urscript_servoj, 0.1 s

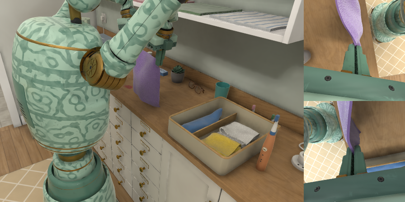R joints 164 29 -136 123 -55 65 -51, 381 -117 256, 1 18 -98, 100 0 1, 3. L joints 142 43 -107 120 151 -80 156, 387 98 281, 0 -33 -94, -89 42 -15, 2. Torso joints 278. Base. Camera -200 -855 600, 52 70 -49, 81 -58 3
servoj([2.8629, 0.5010, -2.3734, 2.1425, -0.9557, 1.1264, -0.8904]) # right
rq_move(249) # right
servoj([2.4741, 0.7461, -1.8754, 2.0985, 2.6382, -1.4009, 2.7308]) # left
rq_move(249) # left
set_torso([0.278])
set_base([0.000, 0.000, 0.0000])

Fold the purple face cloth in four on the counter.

servoj([2.8601, 0.4922, -2.3449, 2.1186, -0.9858, 1.1944, -0.8924]) # right
rq_move(248) # right
servoj([2.5012, 0.7313, -1.9093, 2.1092, 2.6354, -1.3831, 2.8268]) # left
rq_move(248) # left
